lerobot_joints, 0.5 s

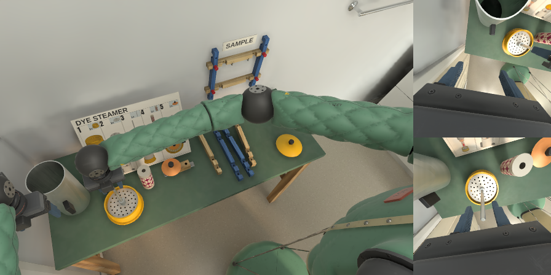R joints 68 -16 -88 63 -113 87 -88, 684 435 215, 1 0 -100, -23 -97 -1, 44. L joints 18 67 -14 103 69 -100 4, 667 633 313, 0 0 -100, -22 -97 0, 82. Torso joints 903. Base. Camera 279 400 1051, 39 -36 -85, -60 -80 6
{"right_j1.pos": 68.1, "right_j2.pos": -16.1, "right_j3.pos": -87.5, "right_j4.pos": 63.0, "right_j5.pos": -113.4, "right_j6.pos": 87.1, "right_j7.pos": -87.6, "right_grip.pos": 40, "left_j1.pos": 18.4, "left_j2.pos": 67.0, "left_j3.pos": -13.6, "left_j4.pos": 102.6, "left_j5.pos": 69.4, "left_j6.pos": -99.8, "left_j7.pos": 4.2, "left_grip.pos": 75, "t1.pos": 902.7, "forward.pos": 0.0, "left.pos": 0.0, "turn_left.pos": 0.0}

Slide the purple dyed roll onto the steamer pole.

{"right_j1.pos": 69.7, "right_j2.pos": -15.8, "right_j3.pos": -86.6, "right_j4.pos": 64.6, "right_j5.pos": -112.3, "right_j6.pos": 88.7, "right_j7.pos": -86.8, "right_grip.pos": 40, "left_j1.pos": 18.3, "left_j2.pos": 67.0, "left_j3.pos": -13.6, "left_j4.pos": 102.6, "left_j5.pos": 69.4, "left_j6.pos": -99.8, "left_j7.pos": 4.2, "left_grip.pos": 75, "t1.pos": 902.8, "forward.pos": 0.0, "left.pos": 0.0, "turn_left.pos": 0.0}
